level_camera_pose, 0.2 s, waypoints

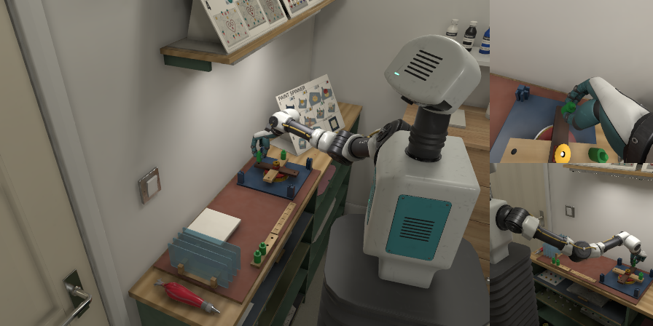R 53 866 1422, -13 98 -14, -75 -1 66, 17, tips 15 30 124, 24 61 126, 6 62 125, -10 43 56, -22 42 51. Base. Camera 970, -1 54 84, 100 1 0
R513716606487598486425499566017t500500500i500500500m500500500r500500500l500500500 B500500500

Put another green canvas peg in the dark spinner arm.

R513718605487598486425499566002t501514496i499492497m500494498
